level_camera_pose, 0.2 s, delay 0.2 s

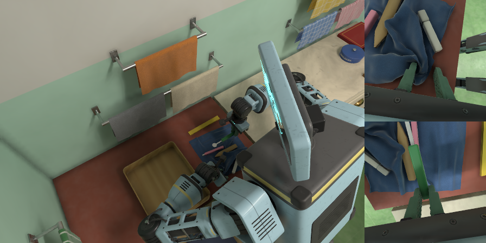R 233 1131 684, 0 100 -1, -54 1 84, 15. L 162 1202 487, 46 83 30, 54 0 -84, 35. Base. Camera 1220, -3 83 55, 100 3 0
R558783421500600499446501584015 L541801372546583530554500416035 B500500500

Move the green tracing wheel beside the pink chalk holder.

R552784428500600500446500584008 L541801372546584529554500416035
